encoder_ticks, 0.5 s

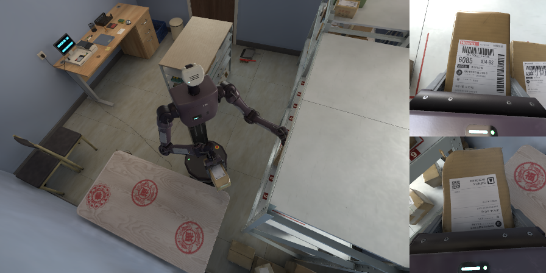R joints 14 21 -42 121 -14 -92 60, 479 -48 392, 58 -1 -81, -1 -100 0, 108. L joints 29 26 10 82 -27 -82 51, 644 493 430, 44 38 -82, 65 -76 -1, 97. Torso joints 927. Base. Camera 901 -206 1748, -47 13 -87, 40 91 -8
2206,2283,1573,3427,1887,1003,2731,108,2378,2343,2158,2979,1743,1115,2630,97,927,0,0,2048

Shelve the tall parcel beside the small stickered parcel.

2204,2285,1573,3434,1887,1000,2731,98,2486,2392,2084,2792,1757,1213,2627,87,927,0,0,2048
